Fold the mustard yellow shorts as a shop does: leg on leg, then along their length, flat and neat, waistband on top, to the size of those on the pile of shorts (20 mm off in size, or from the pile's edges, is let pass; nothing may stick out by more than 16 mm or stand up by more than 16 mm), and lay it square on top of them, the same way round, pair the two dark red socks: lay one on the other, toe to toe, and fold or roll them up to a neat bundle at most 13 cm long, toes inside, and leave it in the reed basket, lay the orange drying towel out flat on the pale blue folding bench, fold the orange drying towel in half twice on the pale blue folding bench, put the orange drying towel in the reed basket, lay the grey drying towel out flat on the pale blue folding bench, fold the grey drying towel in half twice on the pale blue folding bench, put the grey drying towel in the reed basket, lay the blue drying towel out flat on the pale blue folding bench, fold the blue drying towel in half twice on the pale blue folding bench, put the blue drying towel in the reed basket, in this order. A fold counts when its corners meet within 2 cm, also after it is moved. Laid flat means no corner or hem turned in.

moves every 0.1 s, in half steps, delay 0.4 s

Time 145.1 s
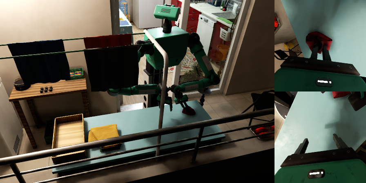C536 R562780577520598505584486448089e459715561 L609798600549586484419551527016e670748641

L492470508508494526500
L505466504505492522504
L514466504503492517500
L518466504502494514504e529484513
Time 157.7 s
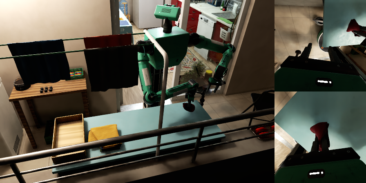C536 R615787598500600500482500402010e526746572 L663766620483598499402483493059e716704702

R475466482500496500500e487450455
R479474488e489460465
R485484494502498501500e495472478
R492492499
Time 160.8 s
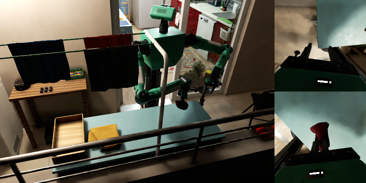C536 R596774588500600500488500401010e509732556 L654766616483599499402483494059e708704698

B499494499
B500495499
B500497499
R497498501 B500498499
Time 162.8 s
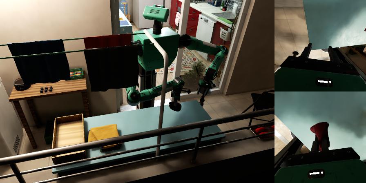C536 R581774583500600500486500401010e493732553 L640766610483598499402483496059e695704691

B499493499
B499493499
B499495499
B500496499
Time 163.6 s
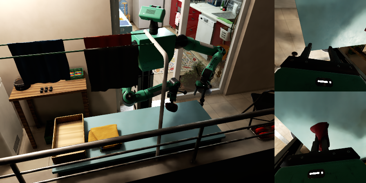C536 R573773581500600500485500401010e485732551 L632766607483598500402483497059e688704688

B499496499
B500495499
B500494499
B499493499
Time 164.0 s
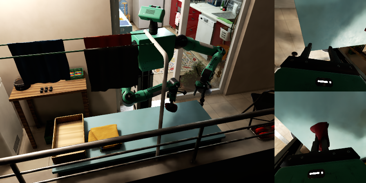C536 R573774580500600500485500401010e485732551 L632766607483598500402483497059e687704687

B499491498
B499491498
B499490498
B499490498
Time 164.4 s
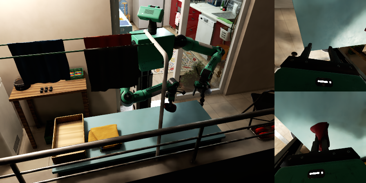C536 R570774580500600500485500401010e482732551 L629766606483599500402483497059e685704686

B499490498
B499490498
B499490499
B499491499
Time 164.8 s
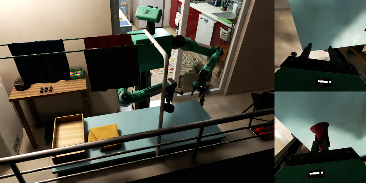C536 R566774579500600500484500401010e478732550 L625766604483598500402483498059e682704684

B499492498
B500492498
B500493499
B499495499
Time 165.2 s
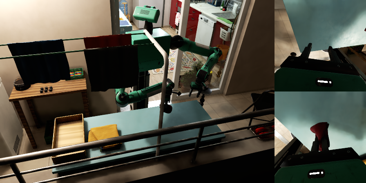C536 R561774577500600500484500401010e472732549 L620766602483598500402483499059e676704682

B499496499
hold
B500499500
hold
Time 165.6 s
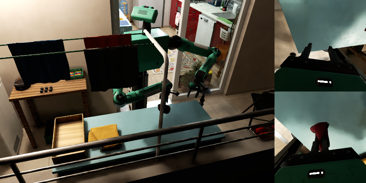C536 R557774576500600500483500401010e469732548 L617766601483599500402483499059e674704681

B500498500
B500497499
B500495499
B499494499
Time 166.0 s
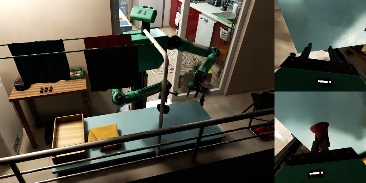C536 R556774576500600500483500401010e468732548 L616766601483598500402483499059e673704680

B499493499
B499492498
B499491498
B499491498
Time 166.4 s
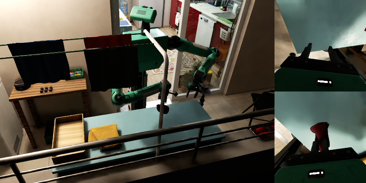C536 R555774575500600500483500401010e466732548 L614766600483598500402483499059e672704679

B499490498
B499490498
B499490499
B499490498
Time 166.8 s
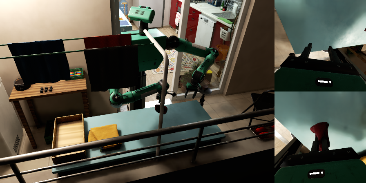C536 R551774574500600500483500402010e462732547 L611766599483598500402483500059e668704678

B499490498
B500491498
B500491499
B499492499
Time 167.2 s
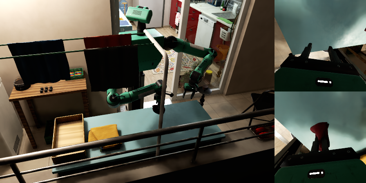C536 R546774573500600500482500402010e457732546 L606766597483599500401483500059e664704676

B499494499
B499495499
B500496499
hold
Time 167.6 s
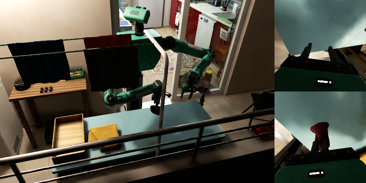C536 R542774572500600500482500402010e453732545 L602766596483598500402483501059e660704674

B500499500
B499498500
B499496499
B500494499
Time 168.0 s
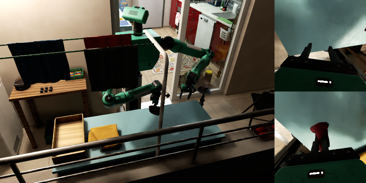C536 R539773571500600500481500402010e450732545 L599766595483598500402483501059e658704673

R496498500 B500492499
B499492498
B499492498
B499493499
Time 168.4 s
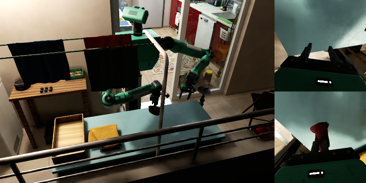C536 R538774571500600500481500402010e449732545 L598766595483598500402483501059e657704673

B500495499
hold
hold
hold
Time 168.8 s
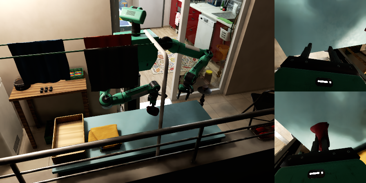C536 R534774570500600500481500402010e445732544 L594766593483599500402483502059e654704671

hold
hold
hold
hold
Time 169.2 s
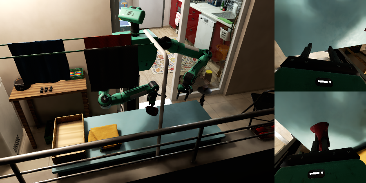C536 R533774569500600500480500402010e444732544 L593766593483599501402483502059e652704670

hold
hold
hold
hold
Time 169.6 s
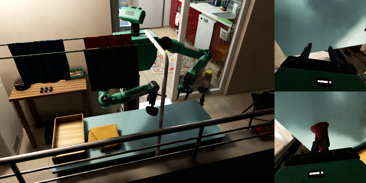C536 R533773569500600500480500402010e443732544 L593766593483598500402483502059e652704670

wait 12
R482496496
R463496490500498500500
R446494485
R436492482500498500500
R430492480500496500500
R429494477
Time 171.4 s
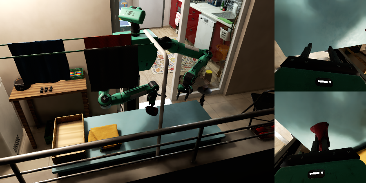C536 R531773569500600500481500402010e440732544 L593766593483598500402483502059e652704670

R431494478502496501500
R433492479
R432492476500496500500
R432494476
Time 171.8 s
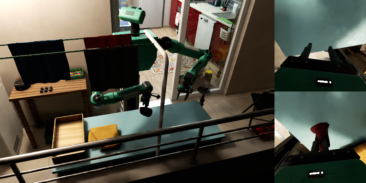C536 R519772565500600499483500402010e428730543 L593766593483598500402483502059e652704670

R432494476500498500500
R432494476500496500500
R433494474
R434496475502496501500
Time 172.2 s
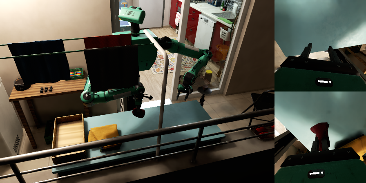C536 R504771559500600500485500401010e412725544 L593766593483598500402483502059e652704671

R433496474
R433494473500496500500
R435496473
R435498473500496500500e443460525
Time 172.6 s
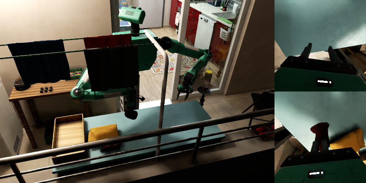C536 R489770554501600500487500401010e395719547 L593766593483598500402483502059e652704671

R435496473500496500500
R435496473500496500500
R434500471500496500500
R435500469500494500500
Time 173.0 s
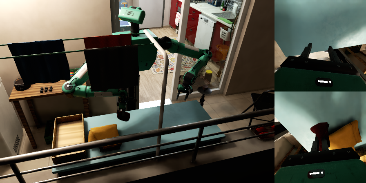C536 R474769547500600500490500401010e381712553 L593766593483598500402483502059e652704670

R437498470500494500500
R438498468500494500500
R438498466
R439498464500496500500
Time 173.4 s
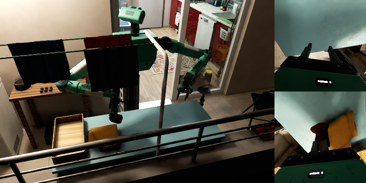C536 R460769541500600500493500400010e369703560 L593766593483599500402483502059e652704670

R439498464500494500500
R439498464499494502500
R439498464500494500500
R440498462500494500500
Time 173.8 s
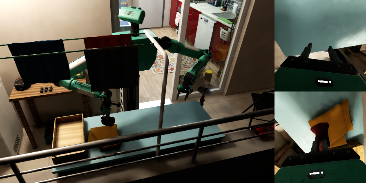C536 R446769533500600500497500400010e360696567 L593766593483599500402483502059e652704670

R443500461498494499500
R443500461498494499500
R443498461500494500500
R441498461499494502500
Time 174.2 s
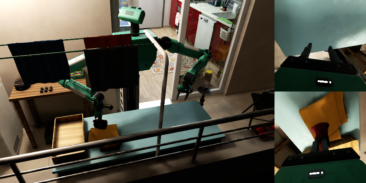C536 R433769525500600500501500400010e355691573 L593766593483599500402483502059e652704670

R444498460500494500500
R444498460500492500500
R444498460500492500500
R444500460500492500500
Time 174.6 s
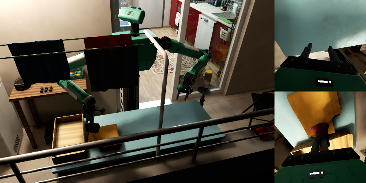C536 R419769516500600500506500400010e352688576 L593766593483599500402483502059e652704670

R444500460497494501500
R444502460497494501500
R444504460500492500500e508502486
R446506459500490500500
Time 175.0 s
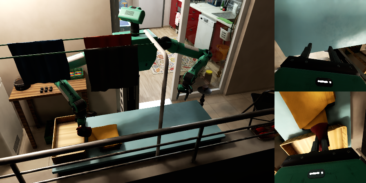C536 R407769507500600500511500401010e351686577 L593766592483599500402483502059e652704670

R448506455499490502500
R451510458499490502500
R462508468
R478504481498496499500
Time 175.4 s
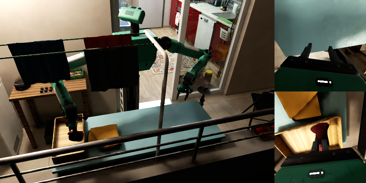C536 R392770496500600500517500401010e352686576 L593766593483599500401483502059e652703670

R492500494
hold
R501496503
hold
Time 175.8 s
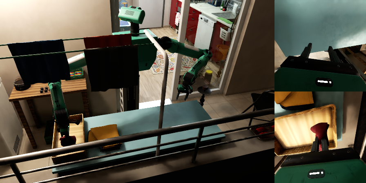C536 R383773488500600500522500402010e354689573 L592766592483599501402483502059e652704670

hold
R501498503500498500500
hold
hold
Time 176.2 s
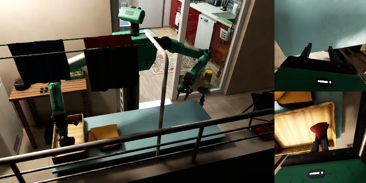C536 R382773487500600500523500403010e355689573 L593766593483599501401483502059e652703670

hold
R501506498
R501516494
R500526489
R500532489
R500534489
R500534491
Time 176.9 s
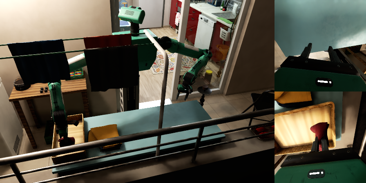C536 R382774487500600500524500403010e355689572 L593766593483599500401483502059e652704670

R499534493
R500536496
R501536498
R500536500e515516481
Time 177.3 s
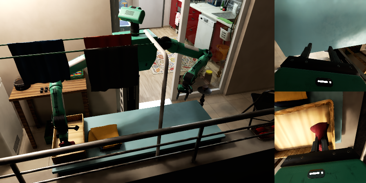C536 R382782484500600500524500403010e358693569 L592766592483599501402483502059e652704670

R499536502
R500532500500500500500
R501526503
R502516501
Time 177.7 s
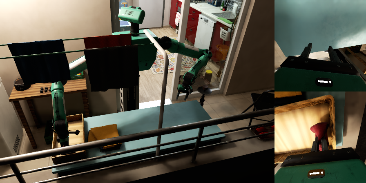C536 R382791483500600500524500403010e361698567 L592766592483599501401483502059e652703670

R499504502
hold
hold
hold
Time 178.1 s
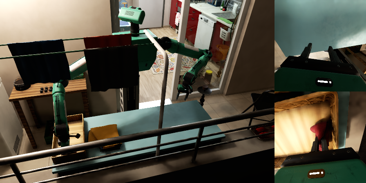C536 R382798482500600500524500403010e363701565 L593766592483599500401483502059e653704670

hold
hold
R504498502
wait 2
R501496503
hold
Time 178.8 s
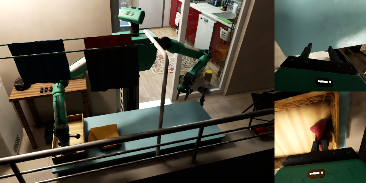C536 R382798482500600500524500403010e364701565 L593766592483599501401483502059e652704670

hold
R499502502
R499508502
R501510503
R500508504
R498508504
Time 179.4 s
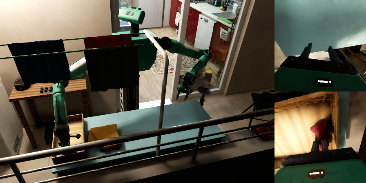C536 R382798482500600500524500403010e364701565 L592766593483599501402483502059e653704670

R499510502
R499510502
R501498503
R501494503
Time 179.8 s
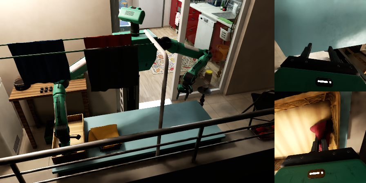C536 R382800482500600500524500403010e364702564 L593766592483599501402483502059e653704670

hold
hold
R499498502
hold
